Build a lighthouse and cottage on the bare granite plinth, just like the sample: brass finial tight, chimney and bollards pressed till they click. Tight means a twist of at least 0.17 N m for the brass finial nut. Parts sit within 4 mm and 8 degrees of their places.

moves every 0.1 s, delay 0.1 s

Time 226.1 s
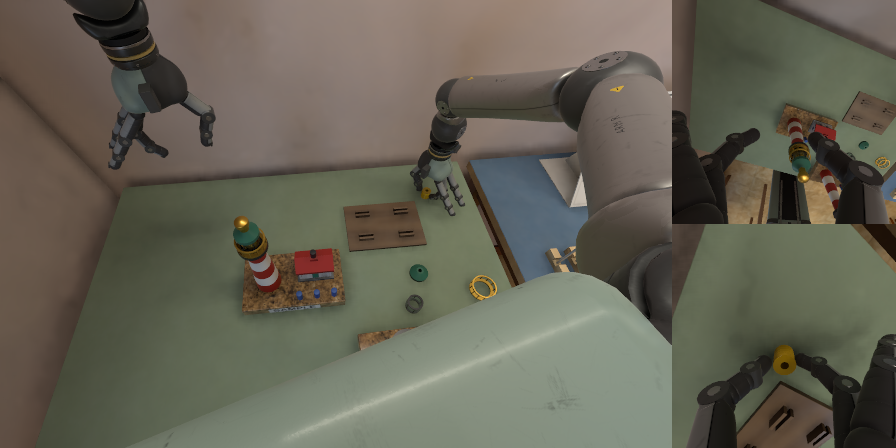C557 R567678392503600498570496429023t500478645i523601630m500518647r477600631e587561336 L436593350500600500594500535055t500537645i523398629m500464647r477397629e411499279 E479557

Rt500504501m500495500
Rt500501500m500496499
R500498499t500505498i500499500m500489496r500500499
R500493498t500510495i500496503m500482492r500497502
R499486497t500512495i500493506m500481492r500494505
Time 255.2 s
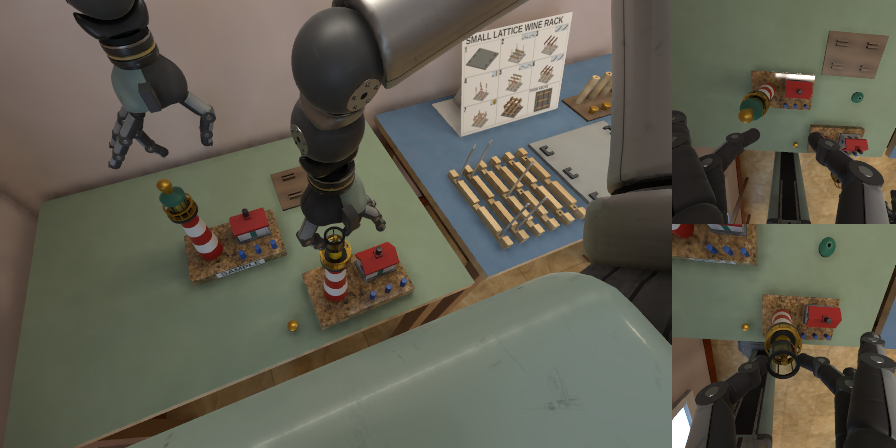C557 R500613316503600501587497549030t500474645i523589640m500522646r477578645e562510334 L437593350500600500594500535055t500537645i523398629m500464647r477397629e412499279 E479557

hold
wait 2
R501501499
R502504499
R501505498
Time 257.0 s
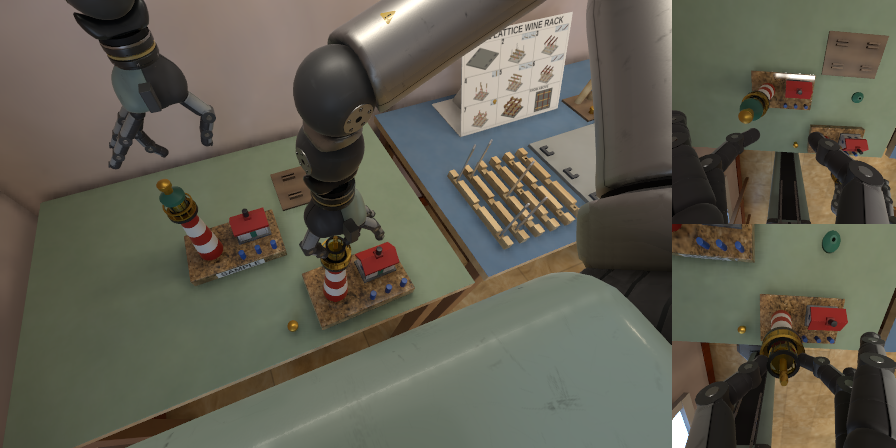C557 R500622316503600501587497549030t500474645i523589640m500522646r477578645e560515337 L437593350500600500594500535055t500537645i523398629m500464647r477397629e412499279 E479557

hold
hold
Rm500486496r500501500
Rt500499502i500503498m500498501r500506498
R500500499t500479505i500506496m500515504r500514493
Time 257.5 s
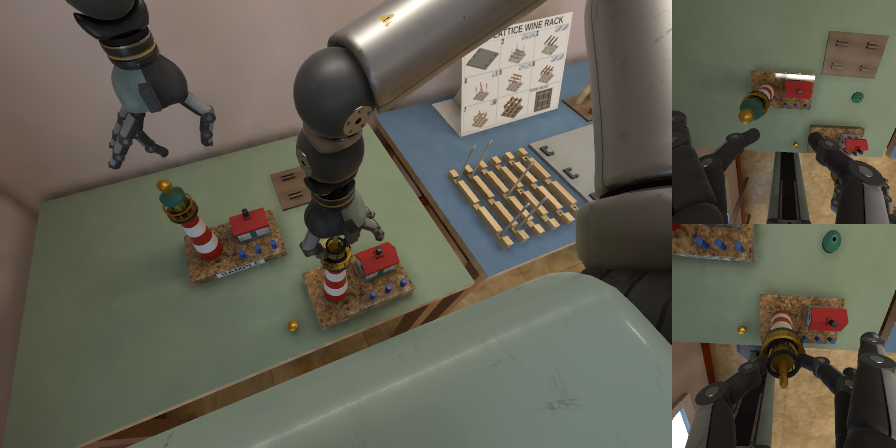C557 R500622316503600501587497549030t500474645i523589640m500522646r477578645e560515337 L437593350500600500594500535055t500537645i523398629m500464647r477397629e412499279 E479557

Rt500459503i500509493m500539503r500517490
Rt500454500m500544501
Rt500464496m500535497r500512491
Rt500481495i500505496m500521495r500509492
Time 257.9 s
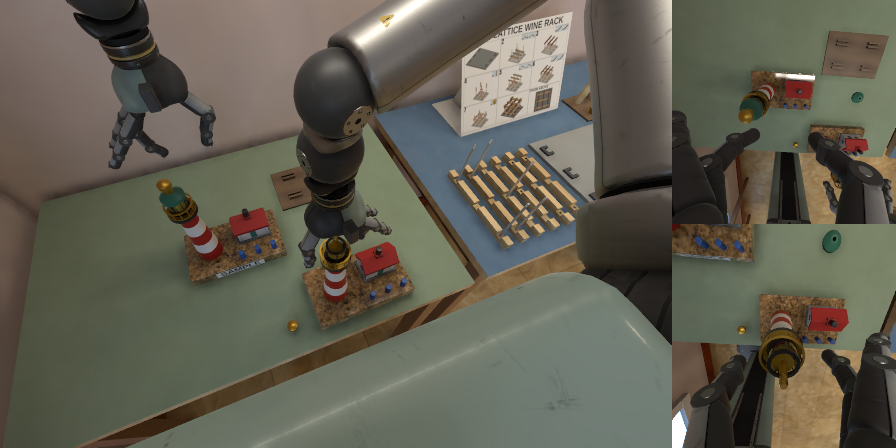C557 R500622316503600501587497549103t500439650i523594636m500559651r477595636e560515337 L437593350500600500594500535055t500537645i523398629m500464647r477397629e412499279 E479557

Rt500490497r500507494
Rt500494497
R500497498t500500499i500506495m500499500
R500492499t500505499m500494500
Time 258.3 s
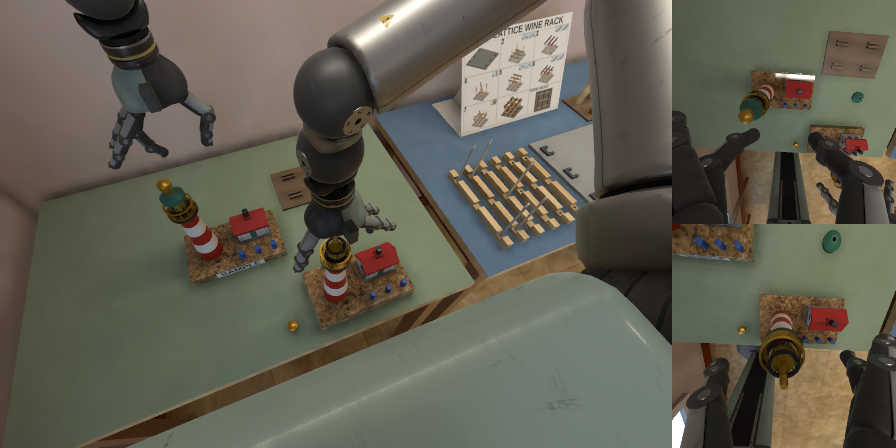C557 R500622316503600501587497549126t500425645i523599633m500573647r477603629e560515337 L437593350500600500594500535055t500537645i523398629m500464647r477397629e412499279 E479557

R500487499t500508500m500490500
R500484500t500510500m500489500
R498486503500501500500t500510500m500489500
R494498510t500509500m500489500
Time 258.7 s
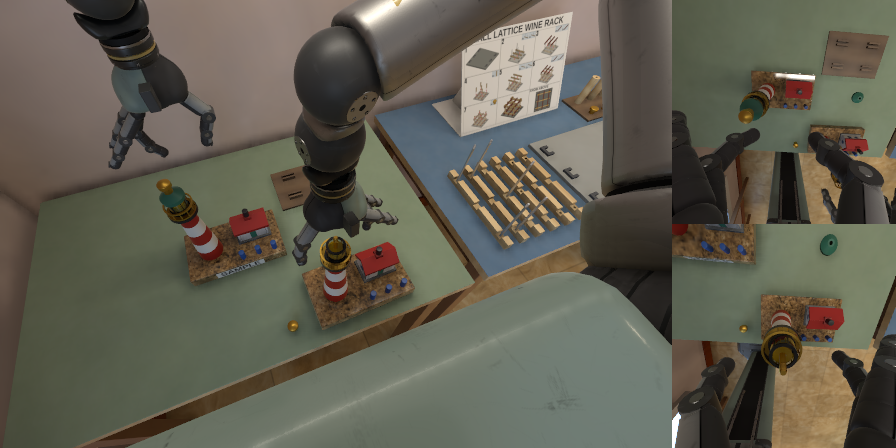C557 R500616317503600501587497549107t500436646i523602630m500560647r477603629e562512335 L437592350500600500594500535055t500537645i523398629m500464647r477397629e412499279 E479557

R489514519t500507499m500489499e490508505
R485528528500501500500t500506499m500489499
R485537535t500506499m500489498
R492542538t500507500m500489494
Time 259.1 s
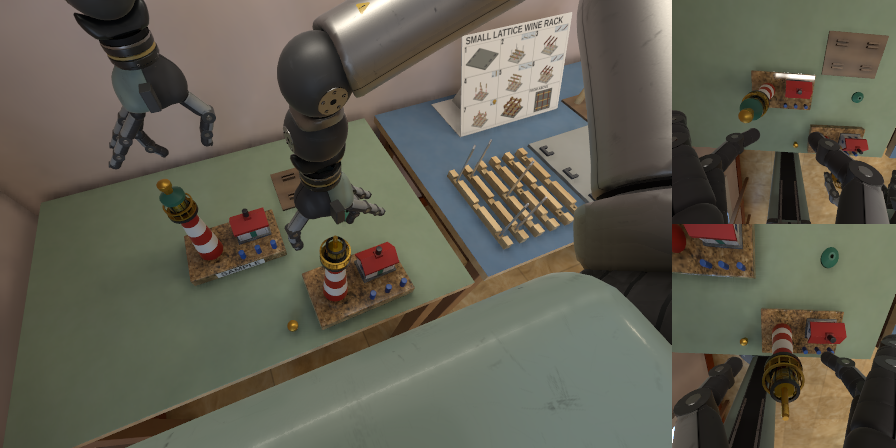C557 R494627328503600500588497548086t500443645i523602630m500547646r477603629e556519338 L437593350500600500594500535055t500537645i523398629m500464647r477397629e412499279 E479557

R501544541t500508500m500489490
R509542541501500500500t500509500m500489486
R515542541t500510497m500496493e501525506
R517542541501499500500t500510494m500496494e504530506
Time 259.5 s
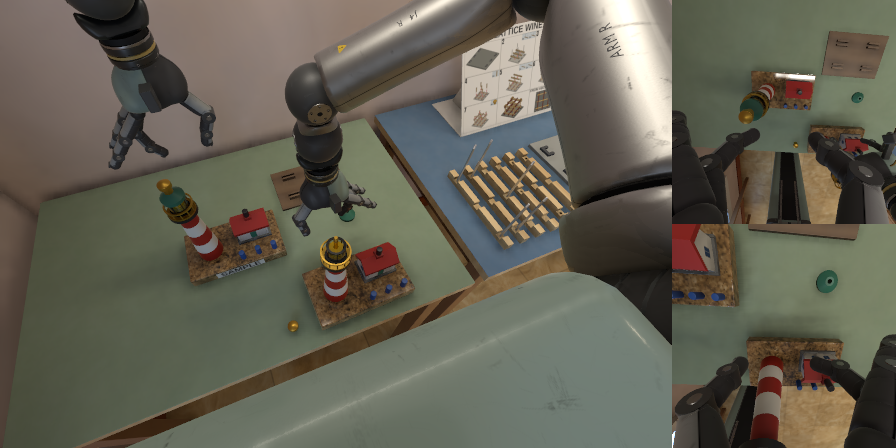C557 R496643344504600501588497548066t500450645i523602630m500534635r477603629e555528341 L437593350500600500594500535055t500537645i523398629m500464647r477397629e412499279 E479557

R517542541t500510491e506536506
R517543540t500509488e504538505
R517542538t500504493e505540504
R516538534t500502494e500535502
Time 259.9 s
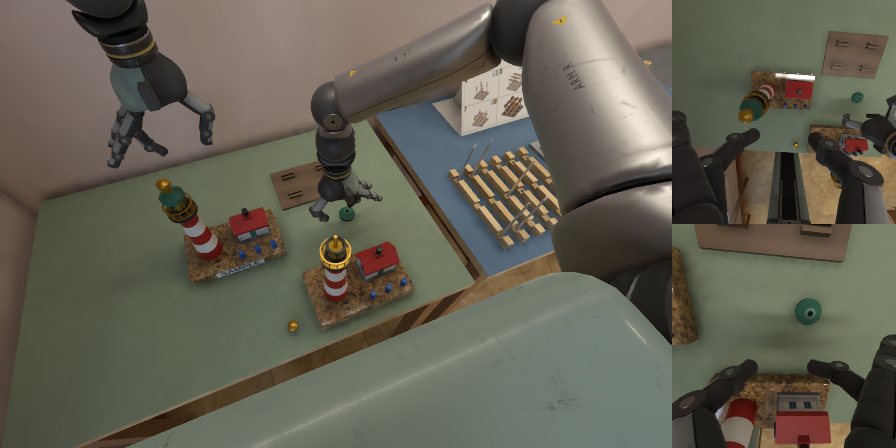C557 R505664365504600501587496549050t500464634i523602630m500532631r477603629e558547344 L437592350500600500594500535055t500537645i523398629m500464647r477397629e412499279 E479557

R513531527t500502496e495527501
R509521518t500503496e495518500
R505511510t500502502m500496499r500499501e494510501
R501504504t500498503m500500499
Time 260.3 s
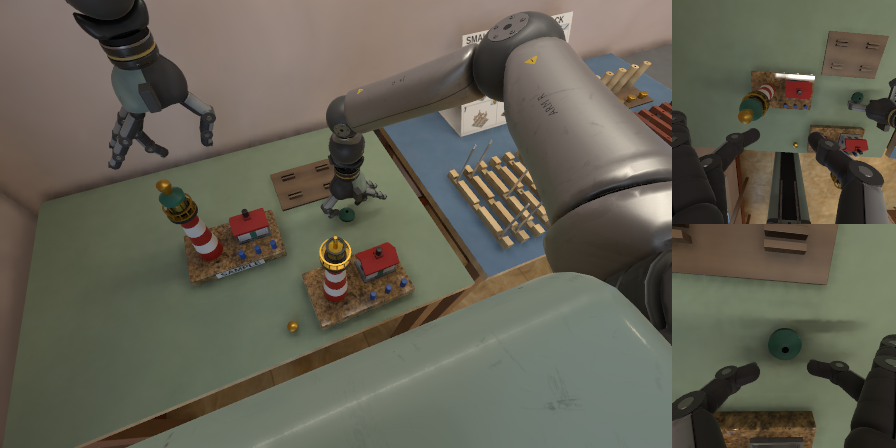C557 R509675374504600501587496549047t500466629i523602630m500531631r477603629e557554344 L437592350500600500594500535055t500537645i523398629m500464647r477397629e412499278 E479557

R500501501t500500499m500501500
Rt500501498m500502500
hold
Rr500501499
hold
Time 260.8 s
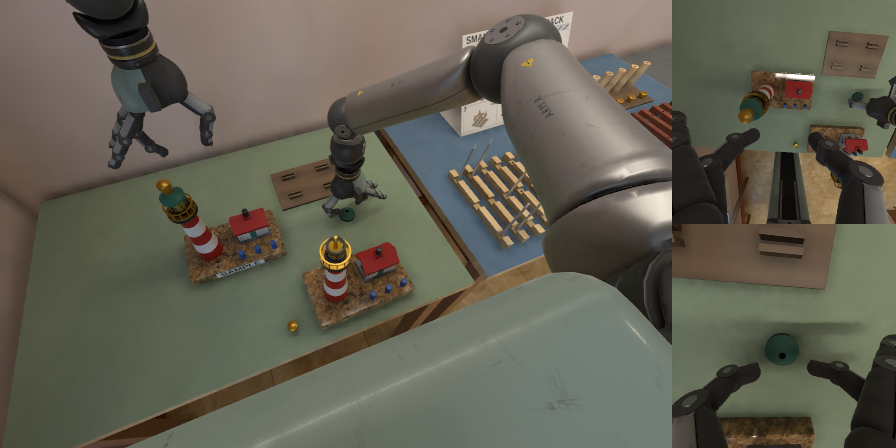C557 R509675374504600502587496549047t500467629i523602630m500532630r477602629e556554344 L437592350500600500594500535055t500537645i523398629m500464647r477397629e412499279 E479557

R500500498
R500504499
R499509499
R499514499
R500516500
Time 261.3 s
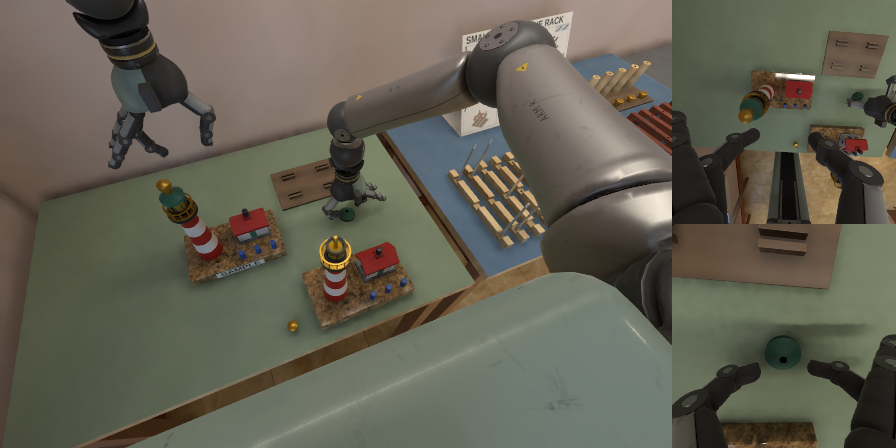C557 R509679374504600502587496549047t500467629i523602630m500532630r477603629e555557344 L437592350500600500594500535055t500537645i523398629m500464647r477397629e412499279 E479557

R500513499
R500508499
hold
hold
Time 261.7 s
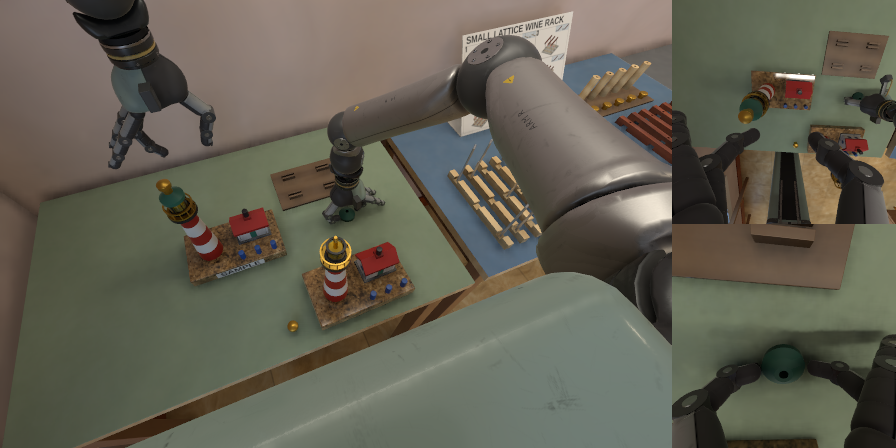C557 R509683374504600502587496549047t500467629i523602630m500532630r477603629e554560343 L437592350500600500594500535055t500537645i523398629m500464647r477397629e412499279 E479557

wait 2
Rm500499500
Rt500503500m500496500
Rt500504500m500495500
Rm500495500
Rt500503499m500496500
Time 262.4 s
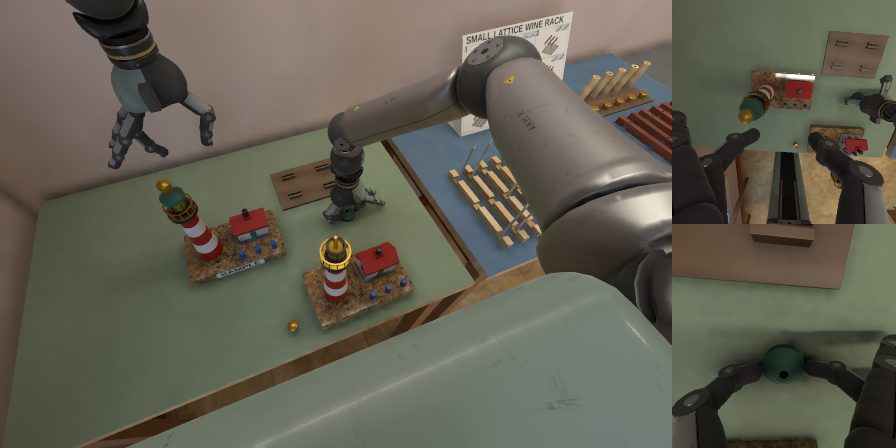C557 R509683375504600502587496549041t500469629i523602630m500528631r477603629e554560343 L437592350500600500594500535055t500537645i523398629m500464647r477397629e412499279 E479557

Rm500498499r500499501
Rt500504498i500498502m500495498r500496504
Rt500504499i500495504r500494505
Rt500504499i500493505r500494505
R500499499i500494505r500494505
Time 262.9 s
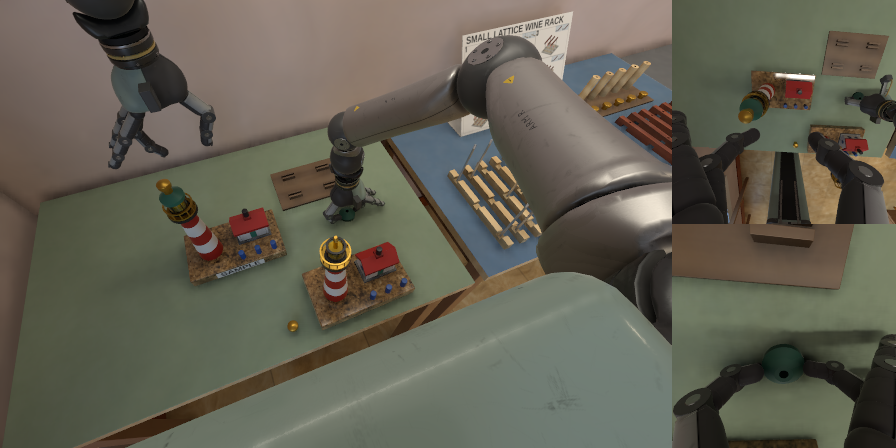C557 R509683375504600502587496549039t500470629i523601631m500527630r477600631e554560343 L437592350500600500594500535055t500537645i523398629m500464647r477397629e412499279 E479557

R500494499t500504499i500494505r500494505
R500486499i500493505m500495499r500494505
R499474498t500504499i500495503m500494499r500497503
R499464495i500497502m500493498r500497502
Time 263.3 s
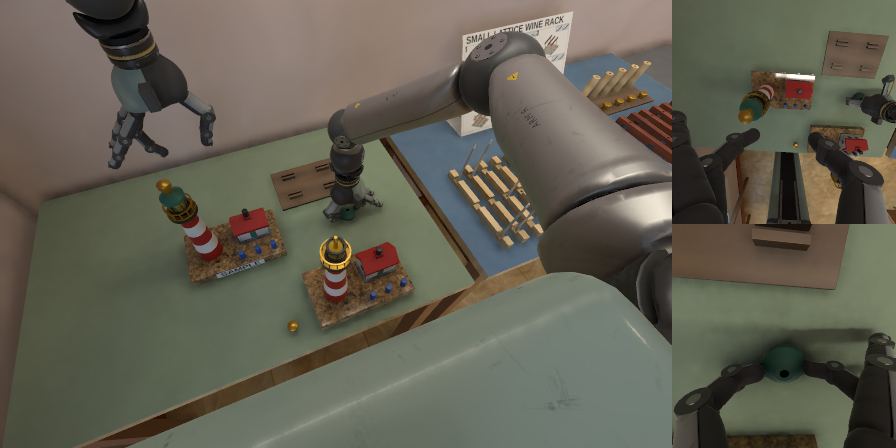C557 R509680374504600502587496549039t500471629i523591638m500527630r477593638e556556344 L437592350500600500594500535055t500537645i523398629m500464647r477397629e412499278 E479557

R499452489500502500500t500505499i500495503
R499444482500503500500i500493504r500498501
R499442475500504499500
R499445469499505499500
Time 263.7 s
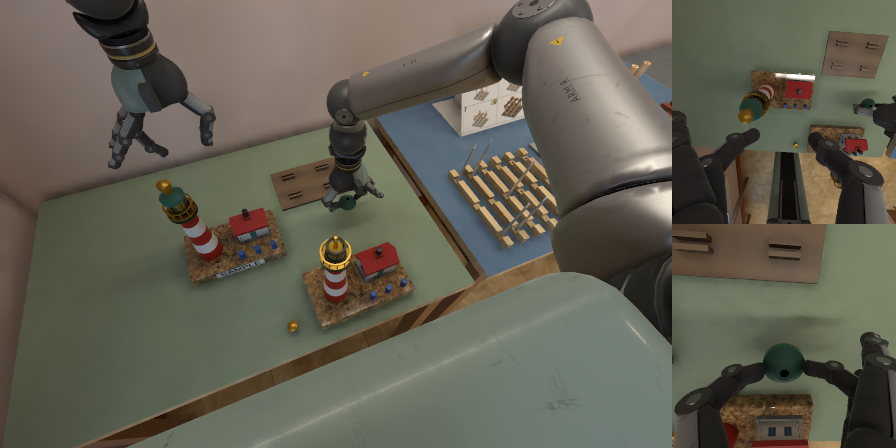C557 R509659369503600502589496546038t500471629i523585642m500527631r477587641e564542343 L437592350500600500594500535055t500537645i523398629m500464647r477397629e412499278 E479557

R498446464499506500500i500496502r500502498
R498448460500506500500
R498451458500505499500i500496502e508473493
R498452457499504499500e503464490
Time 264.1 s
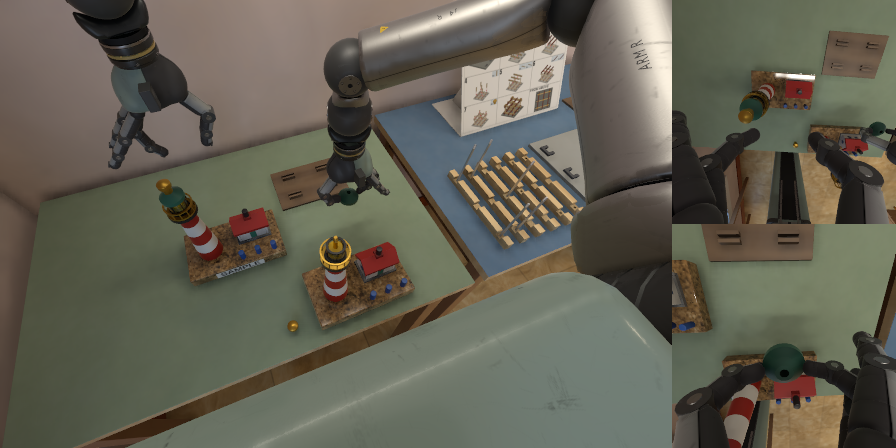C557 R508636354503600502592496538038t500471629i523581644m500527631r477584643e571530340 L437592350500600500594500535055t500537645i523398629m500464647r477397629e412499279 E479557

R498454455e501461488
R498455453e501464487
R498457452e498461484
R498459452499499500500e498464483
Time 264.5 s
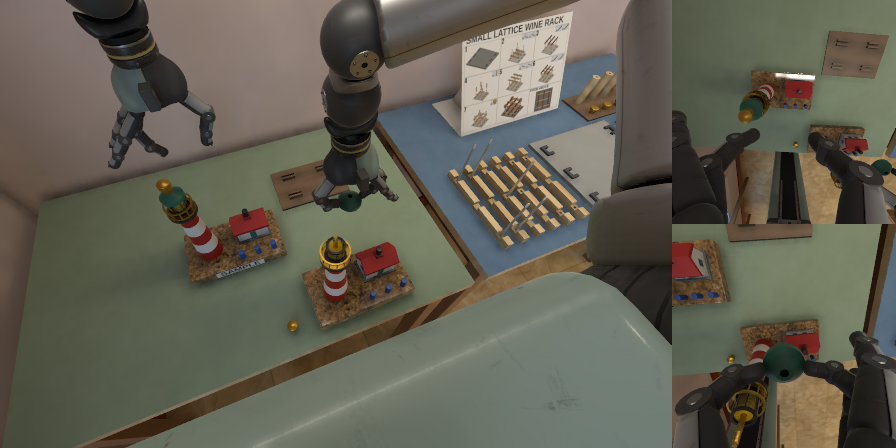C557 R507616335503600502593496536038t500471630i523579645m500527631r477584643e572513334 L437592350500600500594500535055t500537645i523398629m500464647r477397629e412499279 E479557

R497468458499498500500e497475487
R496479465499497500500i500498500
R494495472498494499500
R492508477498492499500
